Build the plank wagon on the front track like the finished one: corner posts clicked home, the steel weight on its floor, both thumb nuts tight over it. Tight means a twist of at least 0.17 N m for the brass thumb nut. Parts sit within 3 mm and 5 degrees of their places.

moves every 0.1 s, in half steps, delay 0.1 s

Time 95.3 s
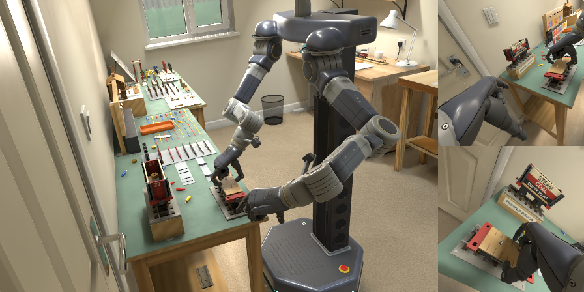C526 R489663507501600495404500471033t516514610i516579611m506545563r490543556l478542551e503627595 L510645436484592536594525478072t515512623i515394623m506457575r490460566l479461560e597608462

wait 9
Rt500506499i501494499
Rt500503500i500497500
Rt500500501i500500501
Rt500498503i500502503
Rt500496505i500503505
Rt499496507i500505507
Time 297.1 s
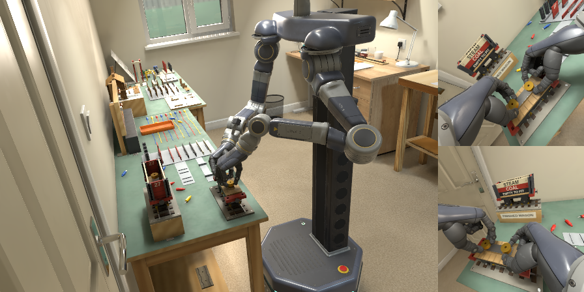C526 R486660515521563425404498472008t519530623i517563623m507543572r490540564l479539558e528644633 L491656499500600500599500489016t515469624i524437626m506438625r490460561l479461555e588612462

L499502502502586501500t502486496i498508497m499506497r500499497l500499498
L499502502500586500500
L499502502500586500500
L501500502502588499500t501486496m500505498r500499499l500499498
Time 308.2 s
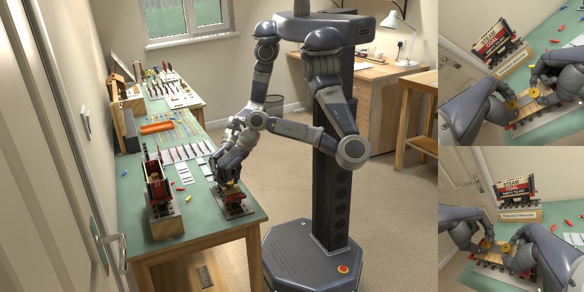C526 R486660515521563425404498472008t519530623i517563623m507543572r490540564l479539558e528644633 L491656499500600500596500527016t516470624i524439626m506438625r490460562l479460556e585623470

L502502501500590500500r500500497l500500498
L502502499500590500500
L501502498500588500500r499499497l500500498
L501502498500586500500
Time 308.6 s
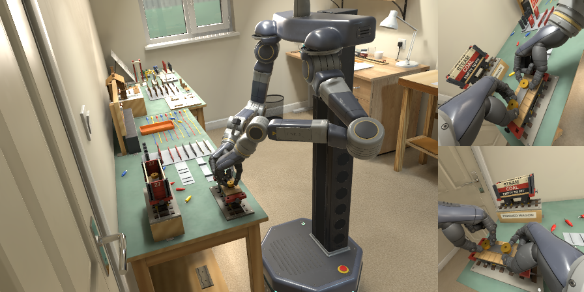C526 R486660515521563425404498472008t519530623i517563623m507543572r490540564l479539558e528644634 L491656499500600500593500464016t516470624i524439626m506438625r491460559l479460554e586605458

L500502500502588501500
L500500500502592499500r500499499l500499499
L500500500501592498500
L500502500500592500500
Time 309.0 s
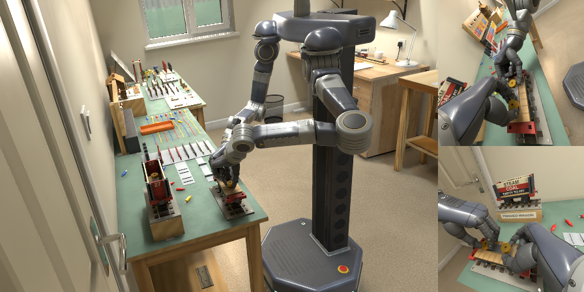C526 R486660515521563425404498472008t519530623i517563623m507543572r490540564l479539558e528644633 L491656499500600500551500414016t516470624i524439626m506438625r490459557l479459552e575600454

L500500500500592500500t500486496r500499499l500499499e411482505
L500500500500590500500
L500502500500590500500e409476517
L500500500500590500500
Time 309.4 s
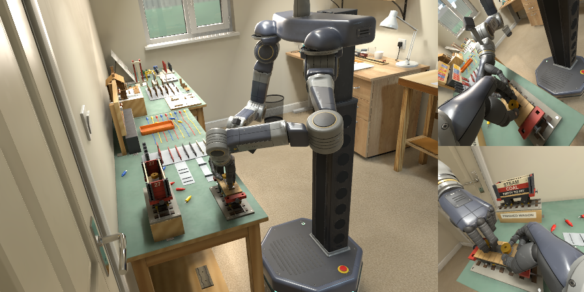C526 R486660515521563425404498472009t519530623i517563623m507543572r490540564l479539558e528644634 L491656499500600500485500401016t516470624i524439626m506438625r490458556l478458551e556597456

L500500500500590500500
L500500500500590500500e422474529
L500500500498590499500
L500500500498570499500
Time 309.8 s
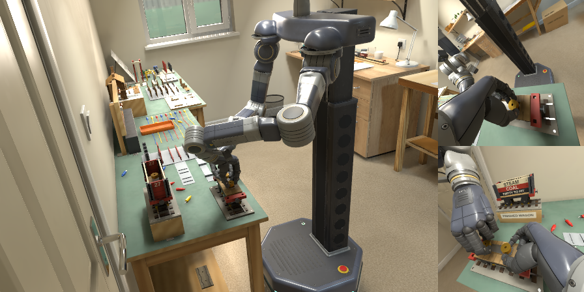C526 R486660515521563425404498472009t519529623i517563623m507543572r490540564l479539558e528644634 L491656499500600501426501433016t516470624i524439626m506439625r490457556l478458551e539592461

L500500500500532500500
hold
hold
L500500500500500500500
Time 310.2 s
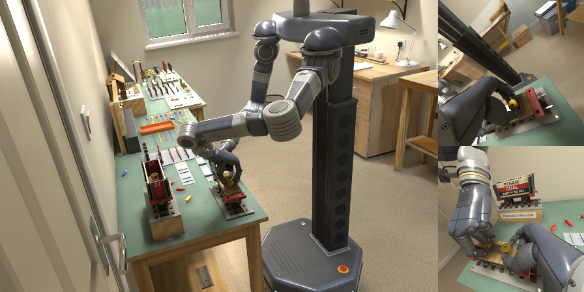C526 R486660515521563425404498472009t519529623i517563623m507543572r490540564l479539558e528644633 L491656499500600500408500460016t516470624i524439626m506438625r490457556l478458551e533590464

hold
L500500500500494500500t500493499i499504499m500503499
L500500500500482500500t500501500i500501500m500501500
L500502500500456500500t500501500i500498500m500498500e527506485
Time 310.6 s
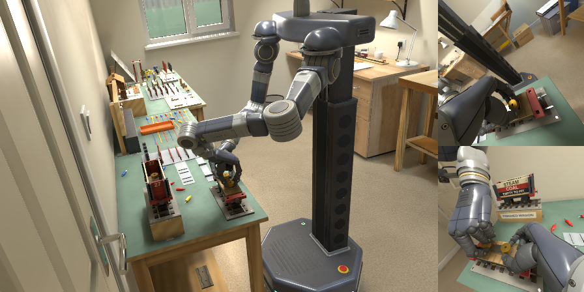C526 R486660515521563425404498472009t519529623i517563623m507543572r490540564l479539558e528644633 L491656499501600500410501457017t515471624i524439626m506438625r490457556l478458551e533590464

L500502500499422502500t501502500i500497500m500497500
L500502500499400502500t501503500i500496500m500496500e579524465
L502500501500392500500t500505500i500492500m500494500r500501502l500501501
L501498498500392500500t500503500r500503503l501502505e602526472
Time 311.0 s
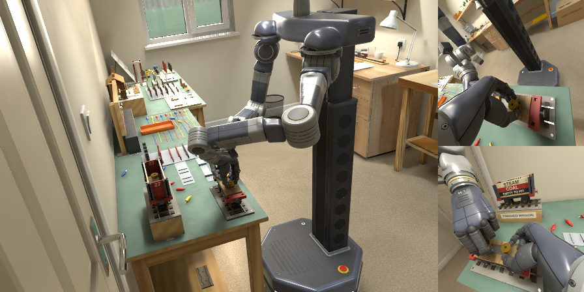C526 R486660515521563425404498472009t519529623i517563623m507543572r490540564l479539558e528644633 L491656499500600500451500413024t516474624i524435626m506434626r490458556l478458551e544593459

L500500500502392501500t499501500i500496500m500497500r500502506l500502503
L502500501502392501500r500501504l501502505e608520488
L502500501500392500500r500500503l500501504
L500500500500396500500m501500500r500500502l501501504e590504500
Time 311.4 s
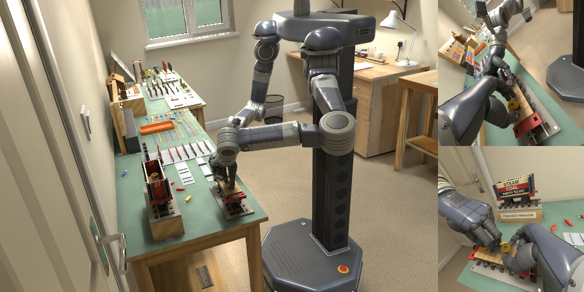C526 R486660515521563425404498472009t519529623i517563623m507543572r490540564l479539558e528644634 L491656499500600500531500405031t515476624i524430626m506430626r490460561l478461556e567599454

L500500500500402500500r500500502
L501500502500406500500r500500502e564540523
L499500502502408501500r500500502l500500501e555584548
L498500499500408500500r500500502e533588556
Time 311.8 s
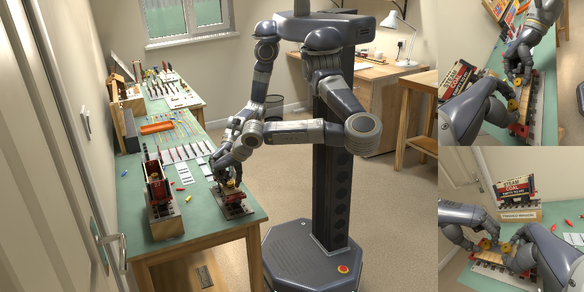C526 R486660515521563425404498472009t519530623i517563623m507543572r490540564l479539558e528644634 L492656499500600500587500450030t515476624i524430626m507430626r490460564l479461559e584603456

L498500499498404499500
L496500499498400499500r500500501
L497500497500416500500
L499500498500442500500
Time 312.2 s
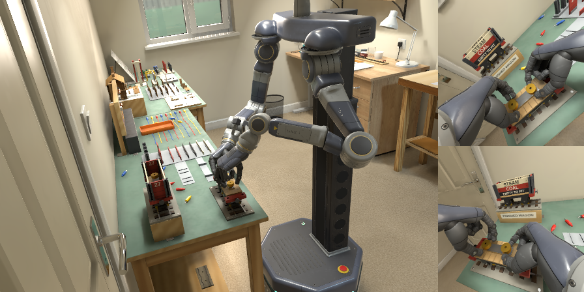C526 R486660515521563425404498472008t519530623i517563623m507543572r490540564l479539558e528644633 L491656499499600501598500519030t515476624i524430626m507430626r490460566l479461559e587622470

L501502498498468499500
hold
hold
Lt500498500i500504500m500503500
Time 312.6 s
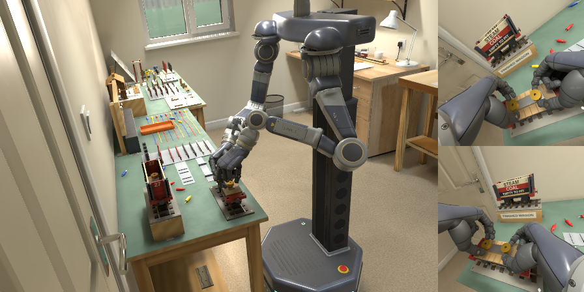C526 R486660515521563425404498472008t519530623i517563623m507543572r490540564l479539558e528644633 L491656499499600500592501538030t515476624i524430626m507430626r490460566l479461559e584628476

Lt500495500i500507500m500506500
Lt500495500i500507500
Lt500495500i500507500m500506500
Lt500500499i500507500m500506500
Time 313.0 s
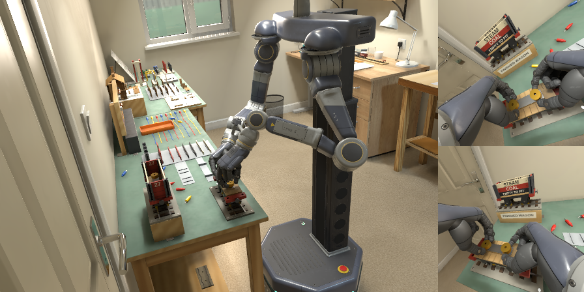C526 R486660515521563425404498472008t519530623i517563623m507543572r490540564l479539558e528644633 L491656499499600500592501538021t515472625i524437626m507436626r490460566l479461559e584628476

Li500503499m500506499
Lt500494498i499504498m499502498
Lt501488498i499505498m499503498r500499498l500499498
Lt502483496i498508497m499505497r500500497l501500497
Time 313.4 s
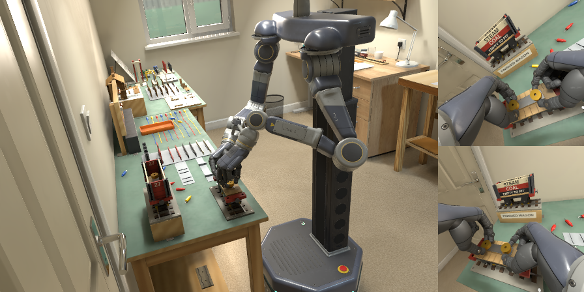C526 R486660515521563425404498472009t519530623i517563623m507543572r490540564l479539558e528644633 L491656499499600500592501538019t515472624i524439626m506438625r490460566l479461559e584628476

L502500501500528500500m500506497l501499497
L500502500501566498500i498509497m500507497r500500497l501499497
L500502500501586498500t501486496r500500497
L502502501500592500500l500500498
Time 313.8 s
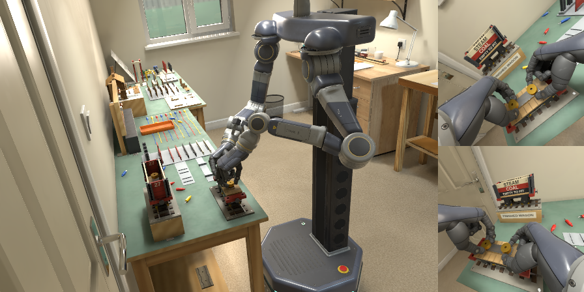C526 R486660515521563425404498472009t519530623i517563623m507543572r490540564l479539558e528644633 L491656499500600500600500507017t515470624i524439626m506438625r490460562l479460556e587623471

L502502501502592501500r500500497l500500498
L501502498502592501500
L501502498502592501500r500499497l500499498
L500502500500592500500
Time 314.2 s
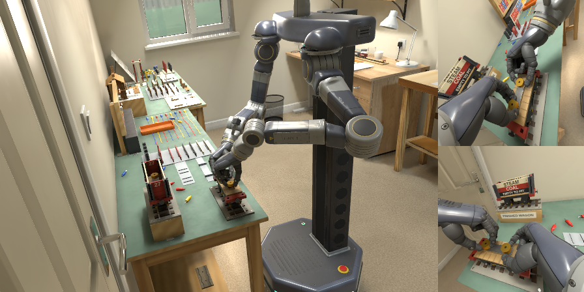C526 R486660515521563425404498472009t519530623i517563623m507543572r490540564l479539558e528644634 L491656499500600500582500442017t515470624i524439626m506438625r491460559l479460553e585605458

L500500500500592500500
L500500500502592501500r499499499l500499498
L500500500502592501500
L500500500500592500500e407478504
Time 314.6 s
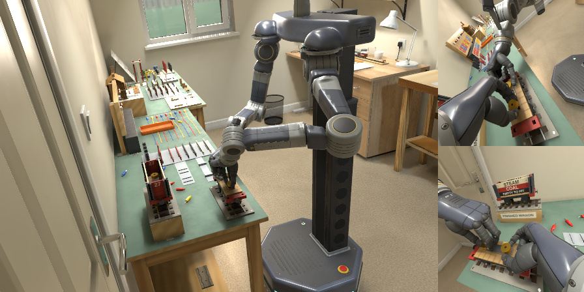C526 R486660515521563425404498472009t519530623i517563623m507543572r490540564l479539558e528644634 L491656499500600500526501403017t515470624i524439626m506438625r490459557l478458551e571602455

L500500500500592500500r500499499
L500500500500592500500e406472516
L500500500500592500500
L500500500498590499500
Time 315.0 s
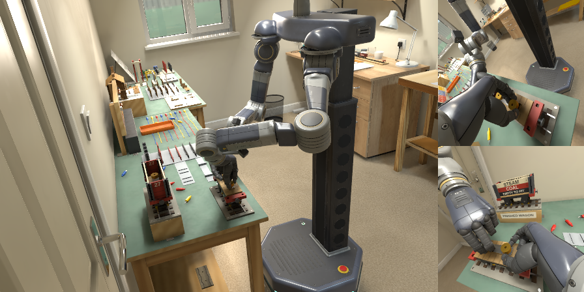C526 R486660515521563425404498472009t519529623i517563623m507543572r490540564l479539558e528644634 L491656499500600501458501409017t515470624i524439626m506438625r490458556l478458551e551597457

L500500500498590499500e425472528
L500500500500590500500e431464527
L500500500500564500500
L500500500500526500500e481484509
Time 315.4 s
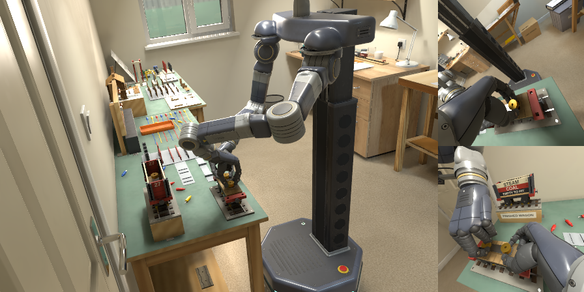C526 R486660515521563425404498472009t519529623i517563623m507543572r490540564l479539558e528644633 L491656499500600500411500455017t515471624i524439626m506439625r490458556l478458551e535591463

hold
hold
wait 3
Lt499486496m500506498r500499500
L501498498
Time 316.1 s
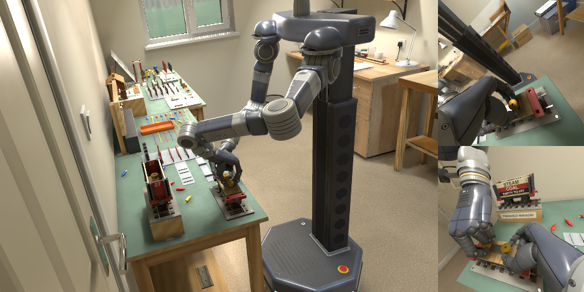C526 R486660515521563425404498472009t519529623i517563623m507543572r490540564l479539558e528644633 L491656499500600500409500459017t515471624i524439626m506439625r490458556l478458551e532589464

hold
hold
L500500500500490500500t501487497i499508498
L500500500500472500500t500494499i500504499m500503499
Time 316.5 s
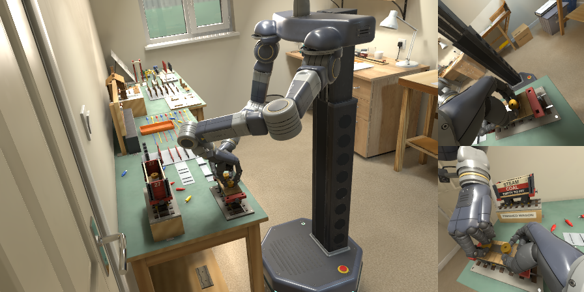C526 R486660515521563425404498472009t519529623i517563623m507543572r490540564l479539558e528644634 L491656499500600500409500459017t514470624i524439626m506438626r490457556l478458551e532589464

L500500500500438500500t500501500i500499500m500499500
L500500500500408500500t501502500i500498500m500498500e568522468
L500500500500394500500t501503500i499496500m500497500
L500500500499392502500t501504500i499496500m500497500e602526468
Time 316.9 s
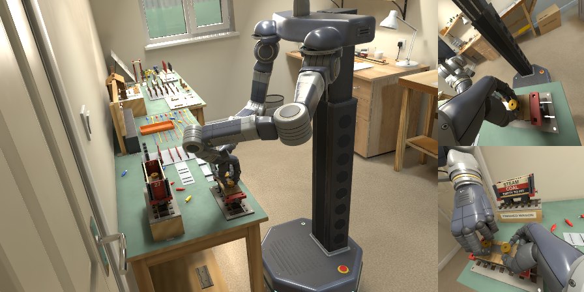C526 R486660515521563425404498472009t519529623i517563623m507543572r490540564l479539558e528644633 L491656499500600500435500424020t513472624i524438626m507436626r490457556l478458551e541592460

L500500500499392502500i499493500m500495500r500501502l500501501
L502500499500392500500r500500504l501502505e610520483
L502500501502392501500i500497499m500498499r500501504l500502504
L502500501502392501500r500502506l500502506e601508497
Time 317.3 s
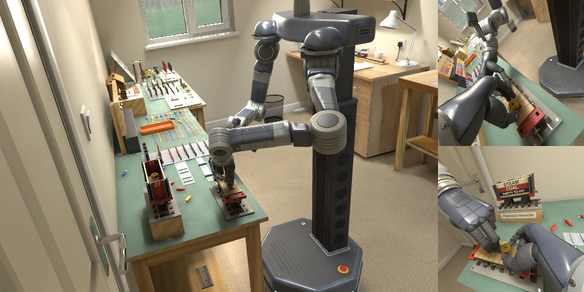C526 R486660515521563425404498472009t519529623i517563623m507543572r490540564l479539558e528644634 L491656499500600499511499401029t514476624i523431626m507431626r490458558l478459552e564598454

L499502502500398500500t501500500r500502505l500501504
L500500500500406500500r500500503l501500504e564512509
L499500502502412501500r500500502l501500502e559560534
L499500502500412500500r500500502e544584549
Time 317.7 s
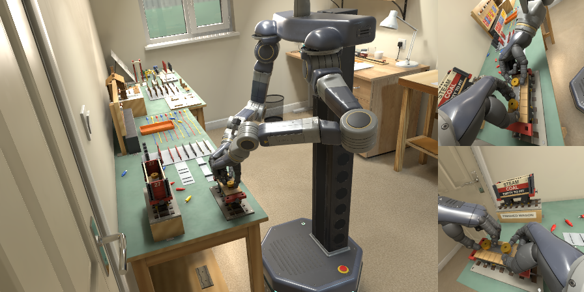C526 R486660515521563425404498472009t519529623i517563623m507543572r490540564l479539558e528644634 L491656499500600500577500436030t515476624i523431625m507431625r490459564l478461558e582600455

L498500499500410500500l500500501
L498500499500404500500
L499500498498402499500
L499500498498424499500
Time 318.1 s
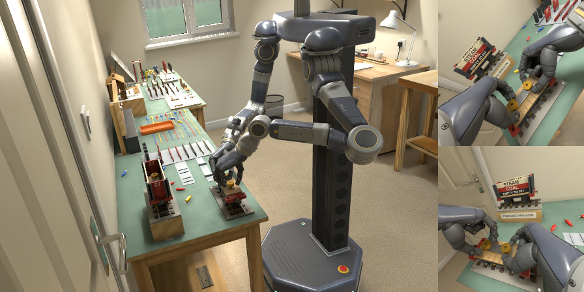C526 R486660515521563425404498472009t519530623i517563623m507543572r490540564l479539558e527644633 L491656499500600501600500499030t515476624i523431625m507431625r490459566l479461560e588618466

L499502498498452499500
L501504498499476498500
hold
hold
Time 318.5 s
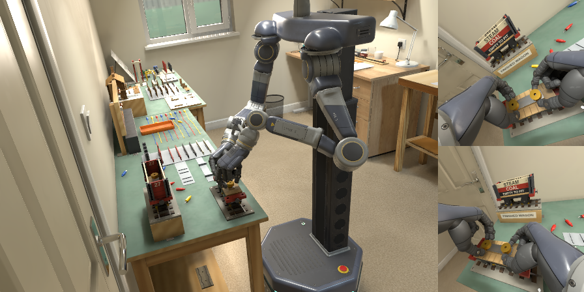C526 R486660515521563425404498472009t519530623i517563623m507543572r490540564l479539558e527644633 L491656499499600501592501539030t515476624i523431625m507431625r490459566l479461560e584628475

L500500500500500500500
hold
Lt500496500i500502500m500504500
Lt500495500i500503500
Lm500504500
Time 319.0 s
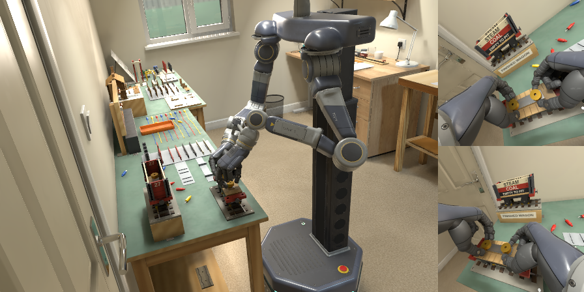C526 R486660515521563425404498472009t519530623i517563623m507543572r490540564l479539558e528644633 L491656499499600500592500540027t515474624i523431625m507433625r490459566l479461560e583628475

Lt500496500i500503500m500504500
Lt500496500i501503500m500504500
Lt500501500i501503500m500504500
Li500503501m500499500
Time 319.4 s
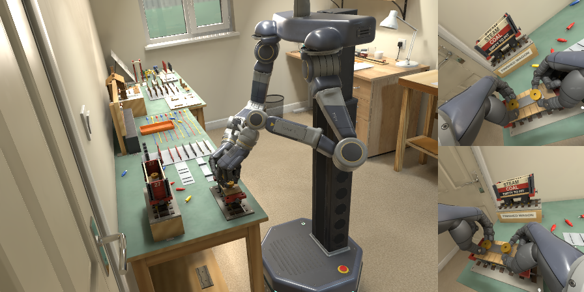C526 R486660515521563425404498472009t519530623i517563623m507543572r490540564l479539558e528644633 L491656499499600500592500539020t515471625i524435625m507437625r490459566l479461560e583628475

Li500504501m500499500
Li500505500
Lt500495499i500502499m500503499
Lt501491498i499503498m499505498r500500498l500500498
Lt500493499m499504499r500500497l501500497
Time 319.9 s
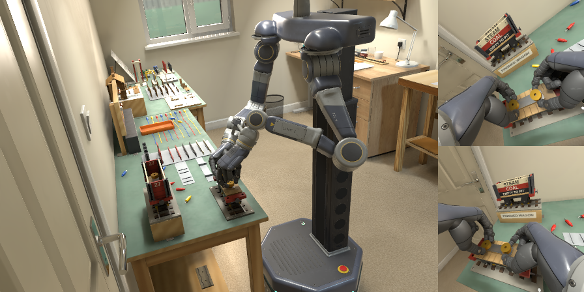C526 R486660515521563425404498472009t519530623i517563623m507543572r490540564l479539558e528644633 L491656499499600500592500539020t515472624i524438626m507436625r490459566l479461560e583628475

L500500500500506500500t501493499
L500502500500540500500t501493498i499504499m500504499r500500497l501499497
L500502500500574500500t501491498i499505499r500500497
L500502500500590500500t500490497l500500498
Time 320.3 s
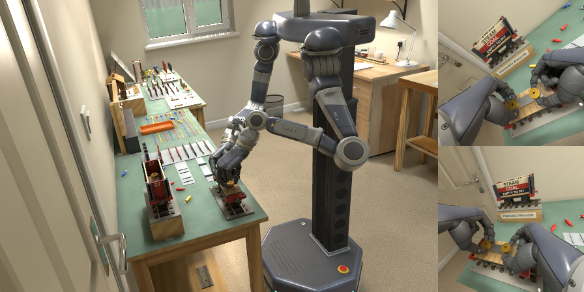C526 R486660515521563425404498472009t519530623i517563623m507543572r490540564l479539558e528644633 L491656499500600500596500527017t515470624i524437625m506438625r490459563l479461557e585625472

L500502500501592498500t500489497i499507498m500505498r500500497l500500498
L500502500501590498500t500488497m500506498l500500498
L500502500502588501500i499508498r500499497l500499498
L501502498502588501500l500499498
